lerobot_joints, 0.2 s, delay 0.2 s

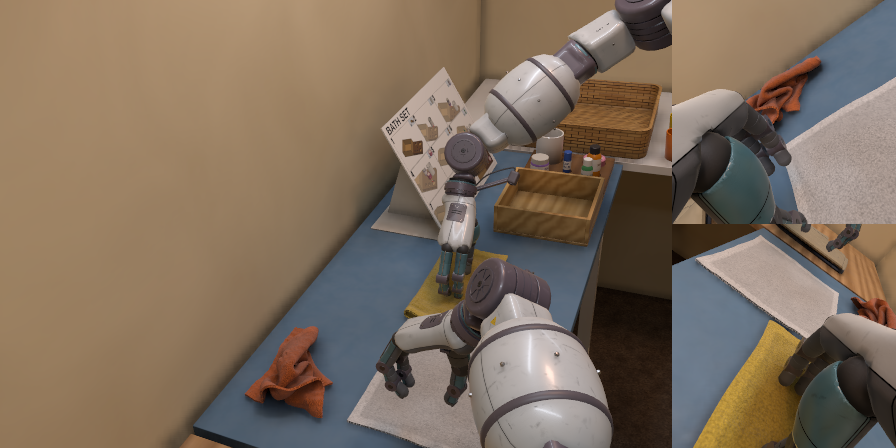R joints -68 129 54 89 141 -41 -85, 664 -253 828, -1 2 -100, 2 100 2, 65, tips 21 15 153, 29 101 155, 5 101 154. L joints 64 52 -62 127 28 -80 64, 605 149 905, 2 0 -100, -100 7 -2, 52, tips 21 -22 153, 30 -94 155, 6 -95 154. Torso joints 500. Camera 343 943 1693, 38 -77 -50, -91 -40 -8
{"right_j1.pos": -67.6, "right_j2.pos": 129.0, "right_j3.pos": 53.6, "right_j4.pos": 89.5, "right_j5.pos": 140.7, "right_j6.pos": -40.8, "right_j7.pos": -85.4, "right_grip.pos": 55, "right_thumb_x.pos": 21.1, "right_thumb_y.pos": 15.1, "right_thumb_z.pos": 153.1, "right_index_x.pos": 29.4, "right_index_y.pos": 100.8, "right_index_z.pos": 155.0, "right_middle_x.pos": 5.4, "right_middle_y.pos": 100.9, "right_middle_z.pos": 154.4, "left_j1.pos": 63.6, "left_j2.pos": 52.0, "left_j3.pos": -62.1, "left_j4.pos": 127.4, "left_j5.pos": 27.6, "left_j6.pos": -79.5, "left_j7.pos": 63.6, "left_grip.pos": 44, "left_thumb_x.pos": 21.3, "left_thumb_y.pos": -22.1, "left_thumb_z.pos": 153.2, "left_index_x.pos": 30.3, "left_index_y.pos": -94.3, "left_index_z.pos": 154.7, "left_middle_x.pos": 5.6, "left_middle_y.pos": -94.5, "left_middle_z.pos": 154.4, "t1.pos": 499.7}

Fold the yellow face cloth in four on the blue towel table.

{"right_j1.pos": -67.6, "right_j2.pos": 129.2, "right_j3.pos": 53.2, "right_j4.pos": 89.3, "right_j5.pos": 141.1, "right_j6.pos": -40.5, "right_j7.pos": -85.8, "right_grip.pos": 47, "right_thumb_x.pos": 21.1, "right_thumb_y.pos": 21.1, "right_thumb_z.pos": 153.1, "right_index_x.pos": 29.4, "right_index_y.pos": 95.8, "right_index_z.pos": 155.0, "right_middle_x.pos": 5.4, "right_middle_y.pos": 95.9, "right_middle_z.pos": 154.4, "left_j1.pos": 63.6, "left_j2.pos": 52.0, "left_j3.pos": -62.1, "left_j4.pos": 127.4, "left_j5.pos": 27.6, "left_j6.pos": -79.5, "left_j7.pos": 63.6, "left_grip.pos": 44, "left_thumb_x.pos": 21.5, "left_thumb_y.pos": -21.8, "left_thumb_z.pos": 153.2, "left_index_x.pos": 30.2, "left_index_y.pos": -94.4, "left_index_z.pos": 154.6, "left_middle_x.pos": 5.7, "left_middle_y.pos": -93.9, "left_middle_z.pos": 154.3, "t1.pos": 499.7}
